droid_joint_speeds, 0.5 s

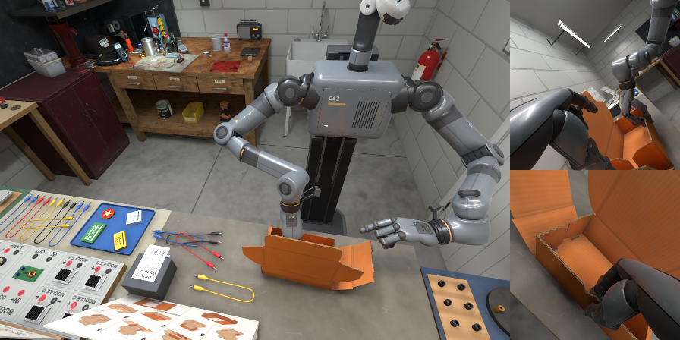R joints 18 58 -47 129 32 -76 58, 455 -160 46, -23 0 -97, 97 11 -23, 0, tips 17 37 123, 24 52 124, 6 49 123, -12 45 119. L joints 22 53 -22 111 120 -51 -59, 514 66 186, 10 -64 -76, -12 75 -65, 62, tips 17 6 124, 28 -98 126, 6 -45 88, -13 -41 88. Torso joints 723. Base. Camera 920 -190 831, -70 -15 -70, -16 99 -4

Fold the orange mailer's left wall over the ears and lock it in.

[0.00, 0.00, 0.00, 0.00, 0.00, 0.00, 0.00, 1.00, 0.000, 0.000, 0.000, 0.000, 0.000, 0.000, 0.000, 0.000, 0.000, 0.000, 0.000, 0.000, 0.00, 0.00, 0.00, 0.00, 0.00, 0.00, 0.00, 0.27, 0.000, 0.000, 0.000, 0.001, -0.003, 0.000, 0.000, -0.001, -0.008, 0.000, -0.001, -0.016, 0.000, 0.000, 0.000, 0.000]
